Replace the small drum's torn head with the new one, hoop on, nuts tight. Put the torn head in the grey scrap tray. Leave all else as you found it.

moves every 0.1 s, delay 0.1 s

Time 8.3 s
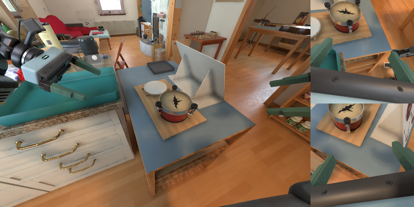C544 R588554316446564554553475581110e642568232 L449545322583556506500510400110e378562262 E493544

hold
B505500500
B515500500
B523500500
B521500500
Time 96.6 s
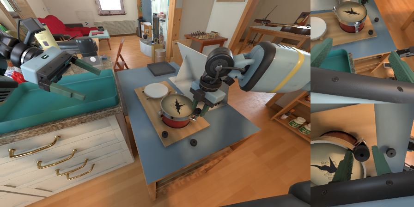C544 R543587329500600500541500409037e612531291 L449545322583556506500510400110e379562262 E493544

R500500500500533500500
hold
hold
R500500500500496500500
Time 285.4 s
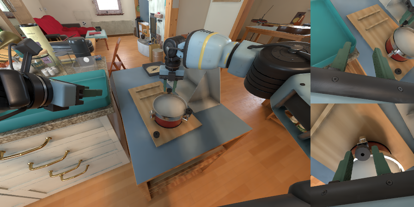C544 R515587365499600500600501505037e566528306 L447552322526557578595500469043e365520241 E492544

R500500500500443499500
R500500500500443499500
R500500500501442500500
R500500500500443500500
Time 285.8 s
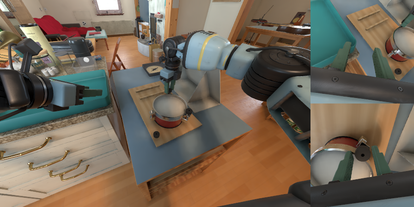C544 R515587366500600500560500580037e566530307 L447552322526557578595500469043e365520241 E492544

R500500500500443500500
R500501500500443500500e501500499
R500500501500443500500
R500499501500443500500
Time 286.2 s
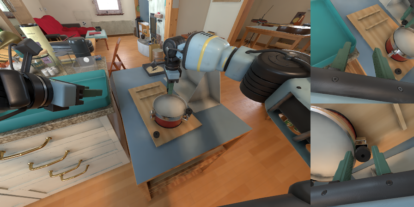C544 R515588366500600500467500594037e565531307 L447552322526557578595500469043e365521241 E492544

R500501500500443500500
R500500500501443500500
R500500500501443500500
R500500500500443500500
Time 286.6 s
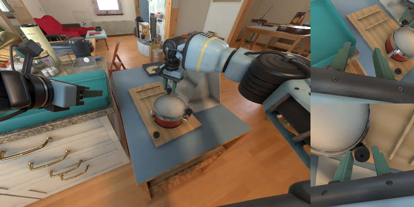C544 R515588366500600500406500535037e566533307 L447552322526557578595500469043e365521241 E492544

R500500500500443500500
R500500500500447500500
R500500500500467500500
R500500500500489500463
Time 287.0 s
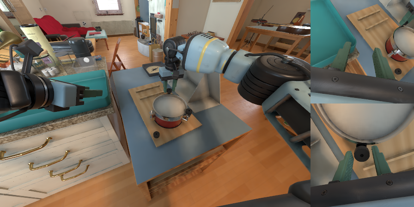C544 R515588366500600500407500462037e566534307 L447552322526557578595500469043e365521241 E492544

hold
R500500500500500500500
hold
R499500500500504500500
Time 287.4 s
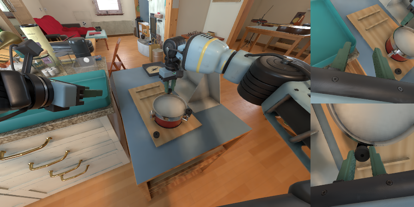C544 R515588366500600500412500453027e566534307 L447552322526557578595500469043e365521241 E492544

R499500500500524500500e500496499
R500500500500546500500
R500500500500556500500
R500500500500557500500
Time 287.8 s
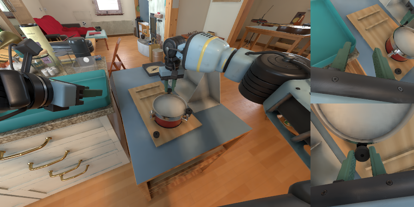C544 R515587366500600500400500499027e566532307 L447552321526557578595500469043e365520241 E492544

R499500500499557500500
R499500500499557500500
R499500500500557500500
R499500500500558500500e500495499
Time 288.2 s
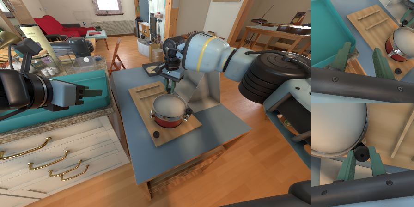C544 R515587366500600500427500568027e566532307 L447552322526557578595500469043e365520241 E492544

R499500500499557500500
R499500500499557500500
R499500500499557501500
R499500500499557501500
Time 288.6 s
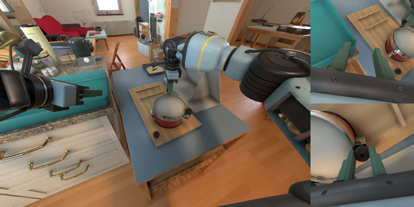C544 R515588366500600500505500600027e565531307 L447552322526557578595500469043e365521241 E492544

R499500500499558500500
R499500500499558500500
R499500500499558501500e500495499 Le500500500
R499500500500557501500
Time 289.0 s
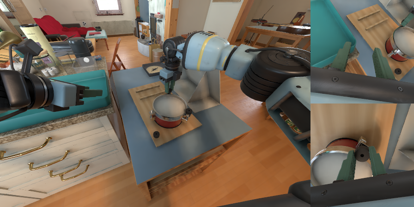C544 R515588366500600500580500559027e565530307 L447552322526557578595500469043e365521241 E492544

R499500500500557501500
R499500500499557501500
R499500500499557501500
R499500500500557501500
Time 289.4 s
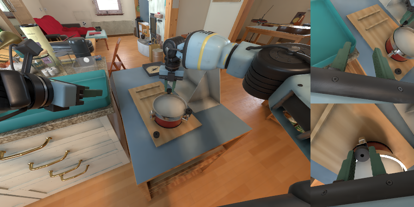C544 R515588366500600500597500476027e565528306 L447552322526557578595500469043e365521241 E492544

R499500500500557501500
R499500500500557501500
R499500500500557501500e499494499
R499500500500557501500
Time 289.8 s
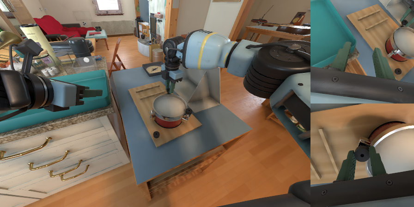C544 R515588366500600500544500410027e565527306 L447552322526557578595500469043e365521241 E492544

R499500500500558501500
R499500500500553501510
R499500500500532500500
R500500500500511500500
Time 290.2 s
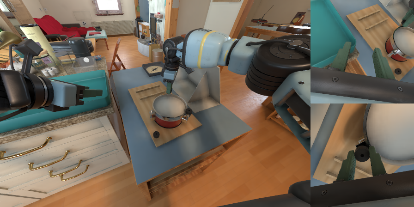C544 R515588366500600500461500408032e564525306 L447552322526557578595500469043e365521241 E492544

hold
hold
hold
hold
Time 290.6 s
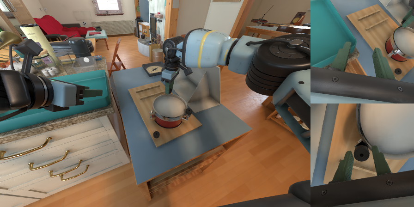C544 R515588366500600500452500412037e564525306 L447552322526557578595500469043e365521241 E492544

R501501500500476500500
R501501500500452500500
R500500500500443500500
R500499500501443500500
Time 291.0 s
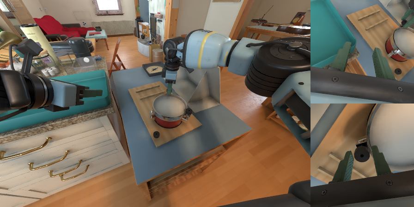C544 R515588366500600500497500400037e564526306 L447552322526557578595500469043e365521241 E492544

R500500500501443500500e502501500
R500501500501443500500
R499500500500443500500
R500500499500443499500
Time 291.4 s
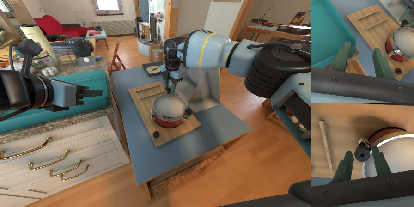C544 R515588366499600500575501434037e565527306 L447552322526557578595500469043e365521241 E492544

R500500500501443500500
R500500500501442500500
R500500500501443500500
R500500500500443500500
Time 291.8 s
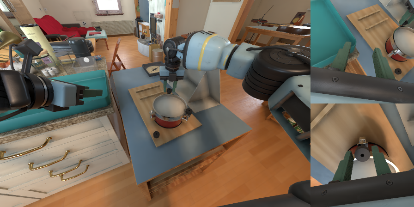C544 R515588366499600500596500527037e566530307 L447552322526557578595500469043e365521241 E492544

R501500500500443500500
R500500500500442500500e500500500
R500500500501443500500
R500500500501443500500
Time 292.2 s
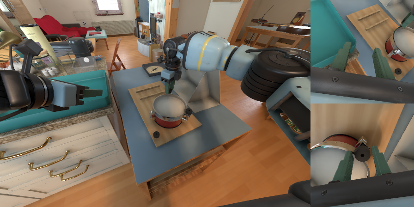C544 R515588366500600500551501586037e566530307 L447552322526557578595500469043e365521241 E492544

R500501500500443500500
R500500500500443500500
R500500499501443500500
R500500500501443500500
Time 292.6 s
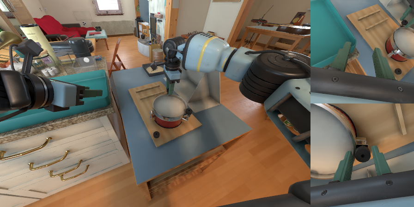C544 R515588366500600500466500594037e566532307 L447552322526557578595500469043e365521241 E492544

R500500500500443499500
R500500500500443499500
R500500500500443500500e501499499
R500500500500443500500
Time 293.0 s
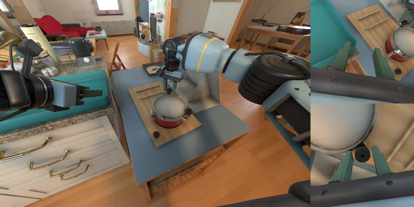C544 R515588366501600500406501534037e566533307 L447552322526557578595500469043e365521241 E492544

R500500500500443500500
R500501500500447500500
R500500500500467500500
R500500500501489500463
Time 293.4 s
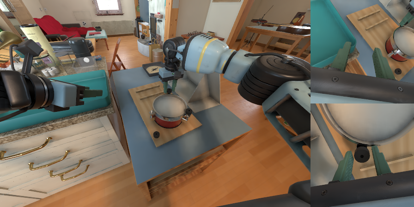C544 R515588366500600500411500454037e566534307 L447552322526557578595500469043e365521241 E492544

R500500500
hold
hold
R500500499499504500500
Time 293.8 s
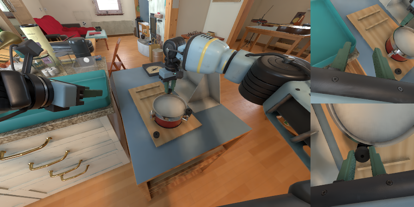C544 R515588366500600501412501453026e567534307 L447552322526557578595500469043e365521241 E492544

R500500499499524500500
R500500499500546500500
R500500499500556500500
R500500499499557500500
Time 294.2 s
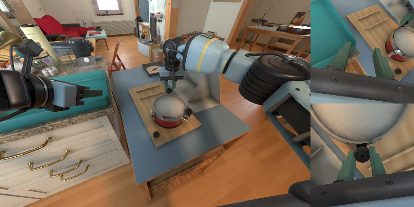C544 R515588366501600501400501499026e567533307 L447552322526557578595500469043e365521241 E492544

R500500499499557501500e499494500
R500500499499557501500
R500500499499557501500
R500500499499558500500
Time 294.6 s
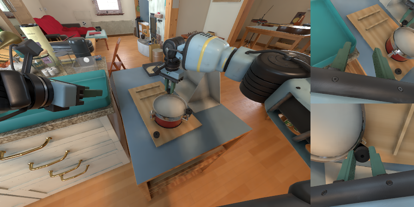C544 R515588366500600500434500576026e566532307 L447552322526557578595500469043e365521241 E492544

R501500499499558500500
R501500499499557500500
R501500499499557500500
R501500498499557501500
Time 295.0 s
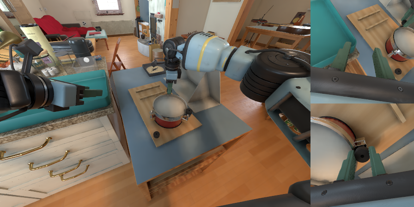C544 R515588366500600500516500599026e566531307 L447552322526557578595500469043e365521241 E492544

R500500498499558501500
R500500498499558501500
R500500498499558501500
R500500498499557501500e500495499
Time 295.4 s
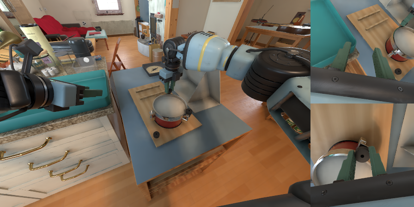C544 R515588366500600501586500551026e566530307 L447552322526557578595500469043e365521241 E492544

R500500498499557501500
R499500498499557501500
R499500498499558501500
R499500498499558502500
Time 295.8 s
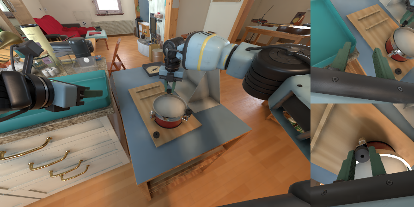C544 R515588366501600501590500456026e565528306 L447553322526557578595500469043e365521241 E492544

R499500498499557502500
R499500498499557501500e500495498
R499500498500557501500
R499500499500557501500
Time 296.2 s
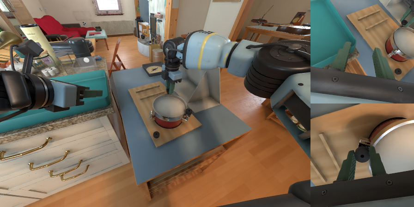C544 R515588366500600501534500406026e565527306 L447552322526557578595500469043e365521241 E492544

R499500499499557501500
R499500499499554501511
R499500499499533501500
R500500500500511500500
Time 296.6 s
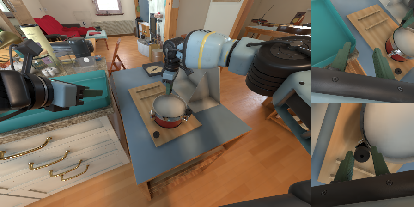C544 R515588366500600500456500410037e565525306 L447552322526557578595500469043e365521241 E492544

R501500500500502500500
hold
hold
hold
R500500500500475500500
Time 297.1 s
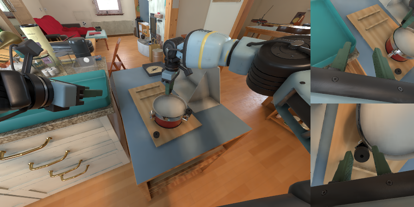C544 R515588365500600500452500412037e565525306 L447552322526557578595500469043e365521241 E492544

R500500500500451500500
R500500501501444500500e501501500
R500500501501443500500
R500500500500443500500
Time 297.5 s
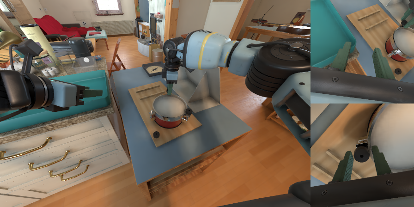C544 R515588366500600501519501402037e565526306 L447552321526557578595500469043e365520241 E492544

R500500500500443500500
R500500500501443500500
R500500500501442500500
R500500500501443500500
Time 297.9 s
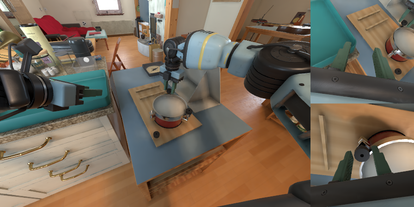C544 R515588365499600500588500452037e566528306 L447552322526557578595500469043e365520241 E492544

R500500500501443500500
R500500500501443499500
R500500500500443499500e498500499
R500500500500443500500
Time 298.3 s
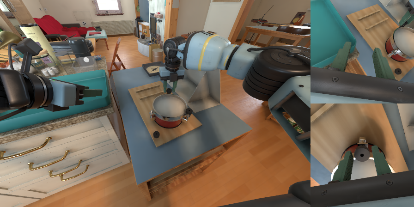C544 R515588365500600500593500537037e566529307 L447552322526557578595500469043e365520241 E492544

R500500501500442500500
R500500500500443500500
R500499500500443500500
R500500500501443500500
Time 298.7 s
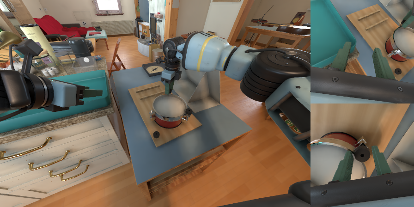C544 R515588366500600499541501591037e565531307 L447552322526557578595500469043e365521241 E492544

R500501500501443500500
R500500500500443500500
R500500500500443500500
R500500500500443500500e498499501
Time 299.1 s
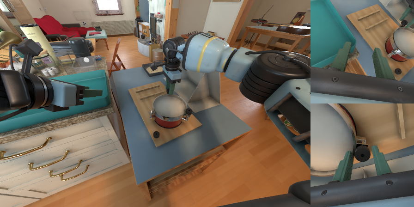C544 R515588366500600500456500590037e566532307 L447552322526557578595500469043e365521241 E492544

R501500501500442500500
R500499501501443500500
R500500500501443500500
R500500500500443500500
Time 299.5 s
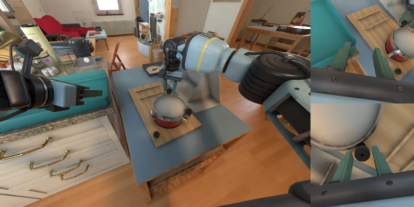C544 R515588366500600500403500524037e566533307 L447552322526557578595500469043e365521241 E492544

R500501500500446499500
R499500500500467499500
R500500500500489500463
R500500500
